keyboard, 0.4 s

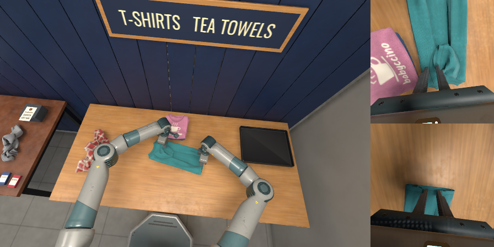R 153 1144 311, -4 99 -14, -27 -14 -95, 28. L -100 1138 434, -3 100 -8, -27 -9 -96, 23. Base. Camera 1970, 3 88 47, 100 -4 0

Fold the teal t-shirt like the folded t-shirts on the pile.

R> d3 r10 w7 i5 l2 L> d7 r11 w4 i3 l1
